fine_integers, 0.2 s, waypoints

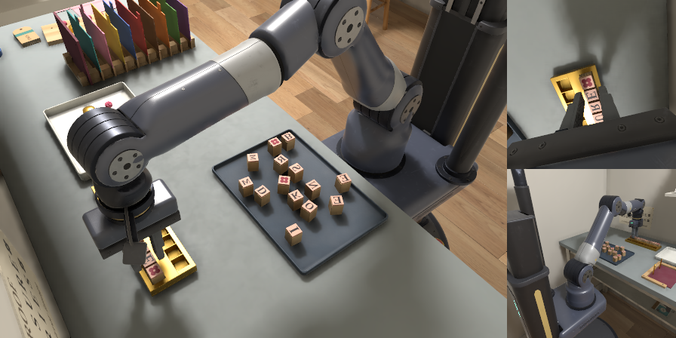R 643 66 842, 0 1 -100, 100 -1 0, 26. Base. Camera 706 423 1390, -39 -55 -74, -82 58 0
64338,6558,84200,-22280,-22111,-115,2609,0,0,0

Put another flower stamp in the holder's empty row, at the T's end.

63364,6555,85147,-22562,-21810,-83,2609,4,-1,-1
